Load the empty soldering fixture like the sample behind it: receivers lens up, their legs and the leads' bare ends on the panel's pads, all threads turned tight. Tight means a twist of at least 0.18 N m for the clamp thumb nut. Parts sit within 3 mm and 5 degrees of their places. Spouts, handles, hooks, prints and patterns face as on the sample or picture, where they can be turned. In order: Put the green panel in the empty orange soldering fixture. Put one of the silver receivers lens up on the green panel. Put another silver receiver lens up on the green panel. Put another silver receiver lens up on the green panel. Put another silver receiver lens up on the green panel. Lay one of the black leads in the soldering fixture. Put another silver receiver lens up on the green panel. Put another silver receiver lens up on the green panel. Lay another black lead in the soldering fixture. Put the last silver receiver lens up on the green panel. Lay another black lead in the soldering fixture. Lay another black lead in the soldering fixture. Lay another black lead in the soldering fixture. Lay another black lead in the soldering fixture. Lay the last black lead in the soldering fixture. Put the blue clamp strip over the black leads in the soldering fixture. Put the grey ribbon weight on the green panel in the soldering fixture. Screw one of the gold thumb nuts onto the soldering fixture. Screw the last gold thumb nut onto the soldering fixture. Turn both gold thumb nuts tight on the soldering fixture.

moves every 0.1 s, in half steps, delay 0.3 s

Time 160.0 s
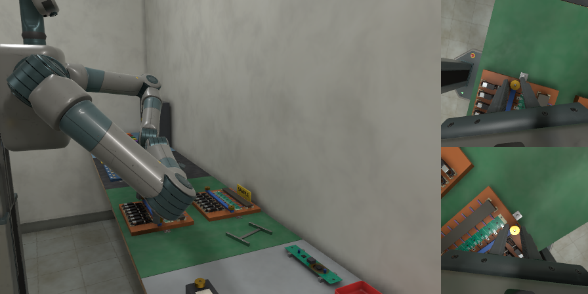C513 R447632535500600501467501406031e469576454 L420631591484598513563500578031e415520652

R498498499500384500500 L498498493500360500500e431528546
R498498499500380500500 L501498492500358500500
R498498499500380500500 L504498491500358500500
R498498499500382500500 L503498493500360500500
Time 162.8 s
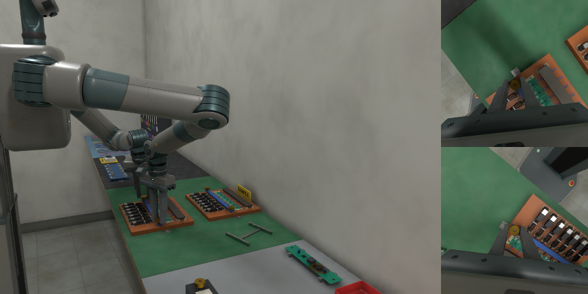C513 R447632535500600500420500560031e493523477 L421632592500598521600500499031e375580647

hold
R500498500500510500469 L500498500500516500469e511476515
R498498499500522500500 L502498501500536500500e519458529
R498500499500544500500 L504498501500570500500
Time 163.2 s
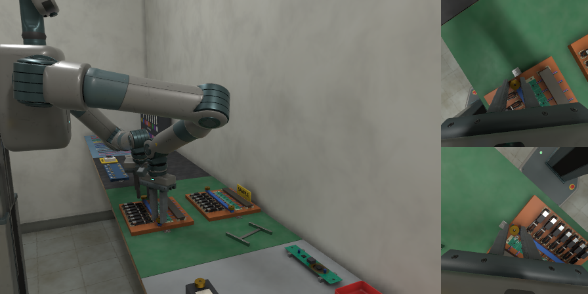C513 R447632535500600500418500557031e493522478 L421631591499598521600500504031e376579647

R498500499500564500500 L504498500500602500500e512438547
R498500499500586500500 L507498498500626500500
R498500499500598500500e496538473 L508498497500636500500
R498500499500598500500 L506498496500632500500
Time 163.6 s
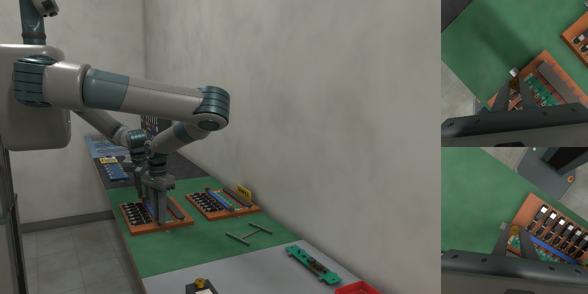C513 R447632535500600500429500570025e493524477 L421632591505598520597500477023e378574651

R498500499500592500500 L504498495500622500500
R498500499500590500500 L505498493501620498500
R498500499500596500500 L503498493501626498500
R498500499500600500500 L501498492500632500500
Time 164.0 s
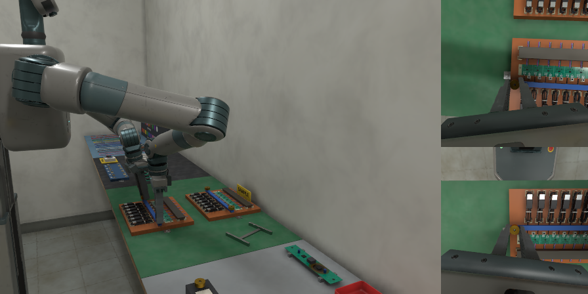C513 R447632535500600500478500598025e492530472 L422632591517598510551500414023e377562660

R497500501500600500500e489540479 L499498491500632500500e500426534
R497500501502596501500 L499498491500630500500e510426530
R497500501502596501500 L497498492498628499500e523426519
R497500501502596501500 L495498492498626499500
